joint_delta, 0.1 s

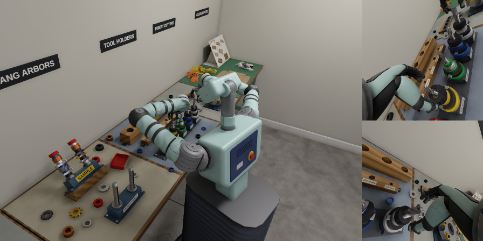R joints 65 85 -39 109 93 -95 88, 553 -364 193, 0 0 -100, 95 -31 0, 58, tips 10 4 104, 20 74 106, 5 74 105. L joints 109 32 -77 108 93 -98 118, 471 -73 178, 0 0 -100, -97 25 0, 61, tips 14 -3 105, 20 -76 105, 6 -77 106. Torso joints 189. Base. Camera -392 842 1002, 55 -63 -55, -72 -69 6

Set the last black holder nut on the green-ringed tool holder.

R533505505488539473489501t502500500i500500500m500500500 L536508493492549469553501t499501500i500500500m500500500 B500500500
